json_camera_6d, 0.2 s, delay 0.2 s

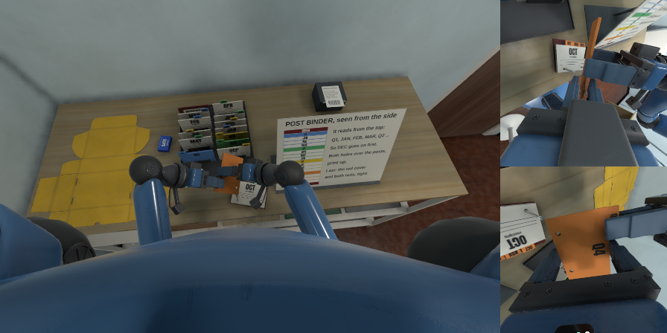R -59 26 746, -73 2 69, -68 -20 -71, 89. L -102 52 711, 67 19 71, 73 -2 -68, 20. Base. Head 0 66. Camera 855, 0 -41 -91
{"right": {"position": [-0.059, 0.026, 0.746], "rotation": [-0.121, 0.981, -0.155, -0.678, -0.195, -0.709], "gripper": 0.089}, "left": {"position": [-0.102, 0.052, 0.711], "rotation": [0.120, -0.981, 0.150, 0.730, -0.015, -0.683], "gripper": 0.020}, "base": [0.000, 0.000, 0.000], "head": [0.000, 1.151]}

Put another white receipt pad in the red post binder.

{"right": {"position": [-0.046, 0.029, 0.764], "rotation": [-0.256, 0.923, -0.286, -0.698, -0.382, -0.606], "gripper": 0.079}, "left": {"position": [-0.123, 0.028, 0.692], "rotation": [0.198, -0.979, 0.051, 0.702, 0.105, -0.704], "gripper": 0.015}, "base": [0.000, 0.000, 0.000], "head": [0.000, 1.151]}
